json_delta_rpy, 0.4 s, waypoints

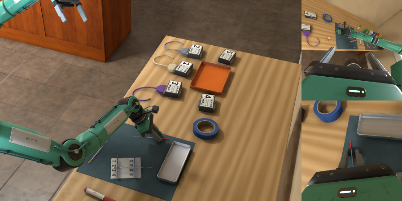R 816 -291 17, 48 -38 -79, -62 -78 0, 24. L 674 128 433, 0 -82 -57, -89 -26 38, 110. Camera 18 -1326 1312, 45 62 -64, 82 -57 2

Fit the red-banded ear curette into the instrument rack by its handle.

{"right": {"position": {"x": 0.0, "y": 0.1, "z": 0.0}, "grip": 0.00}, "left": {"position": {"x": 0.0, "y": 0.0, "z": 0.1}, "rotation": {"roll": 0.0, "pitch": -0.1, "yaw": 0.0}}}
